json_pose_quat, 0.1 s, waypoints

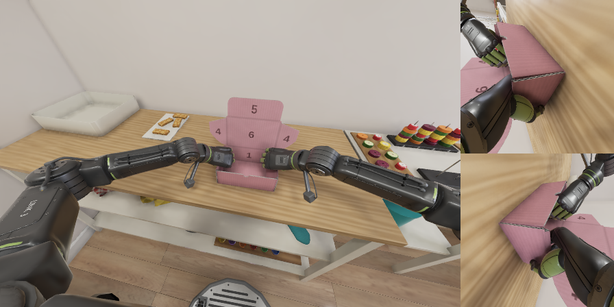R 543 -102 47, 69 -9 -72, 4 100 -8, 20, tips 15 33 122, 21 69 125, 4 66 124, -12 65 122, -27 67 109. L 551 103 22, 69 9 -72, -1 99 11, 7, tips 15 -36 123, 21 -57 125, 4 -57 125, -13 -55 122, -28 -57 109. Base. Head 8 43. Camera 102 12 496, 72 10 -68, 14 -99 0
{"right": {"position": [0.543, -0.102, 0.047], "rotation": [0.374, 0.002, 0.926, -0.046], "gripper": 0.020, "thumb": [0.015, 0.033, 0.122], "index": [0.021, 0.069, 0.125], "middle": [0.004, 0.066, 0.124], "ring": [-0.012, 0.065, 0.122], "little": [-0.027, 0.067, 0.109]}, "left": {"position": [0.551, 0.103, 0.022], "rotation": [0.370, 0.019, 0.927, 0.054], "gripper": 0.007, "thumb": [0.015, -0.036, 0.123], "index": [0.021, -0.057, 0.125], "middle": [0.004, -0.057, 0.125], "ring": [-0.013, -0.055, 0.122], "little": [-0.028, -0.057, 0.109]}, "base": [0.000, 0.000, 0.000], "head": [0.138, 0.750]}

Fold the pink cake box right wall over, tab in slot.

{"right": {"position": [0.545, -0.106, 0.043], "rotation": [0.372, 0.016, 0.928, -0.012], "gripper": 0.004, "thumb": [0.017, 0.045, 0.119], "index": [0.020, 0.054, 0.121], "middle": [0.004, 0.062, 0.123], "ring": [-0.012, 0.063, 0.122], "little": [-0.027, 0.065, 0.109]}, "left": {"position": [0.551, 0.106, 0.008], "rotation": [0.382, 0.018, 0.922, 0.054], "gripper": 0.001, "thumb": [0.016, -0.043, 0.121], "index": [0.020, -0.055, 0.123], "middle": [0.004, -0.056, 0.124], "ring": [-0.013, -0.053, 0.121]}, "base": [0.000, -0.001, 0.000], "head": [0.120, 0.748]}
